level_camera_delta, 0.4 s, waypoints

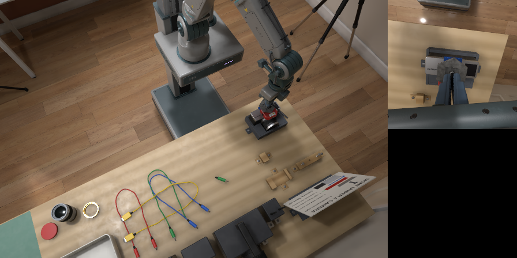R 269 853 488, 2 100 0, 78 -2 63, 4. Base. Camera 1841, -2 91 41, 100 2 0

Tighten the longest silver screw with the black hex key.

R498502500501608500496 B500500500
